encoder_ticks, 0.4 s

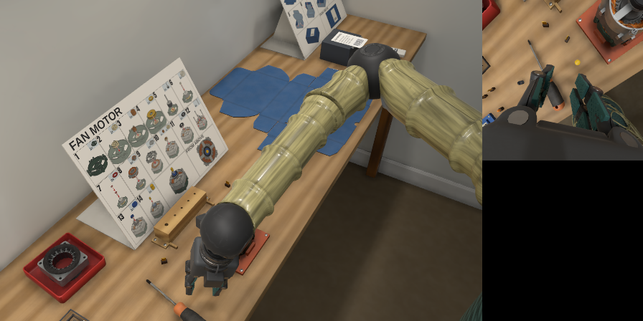R joints 83 45 81 128 -120 -85 -37, 608 -113 94, 29 -7 -95, -80 -56 -21, 42. Torso joints 694. Camera 277 323 921, 36 -64 -68, -87 -50 0
2990,2562,2971,3508,681,1080,1626,42,694

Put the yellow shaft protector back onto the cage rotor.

2953,2595,3026,3413,857,1102,1766,42,694
